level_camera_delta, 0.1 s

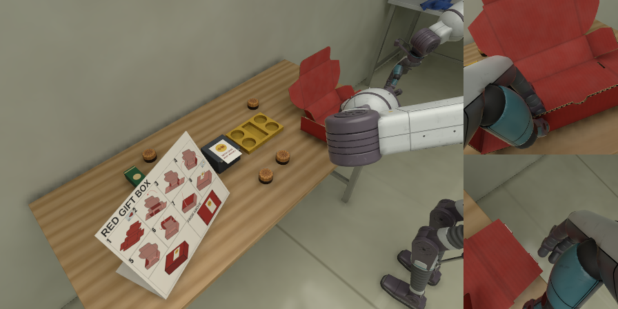R 721 842 1207, -37 84 -40, 33 52 78, 75, tips 21 11 153, 30 106 154, 6 106 154. L 480 841 974, 19 97 18, 67 1 -74, 0, tips 21 -51 151, 28 -68 153, 6 -69 153. Base. Camera 1697, -3 72 69, 100 4 0

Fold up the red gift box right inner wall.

R502519498498503498501t500500500i500500500m500500500 L500494499500500500500t504473488i501518492m500507497
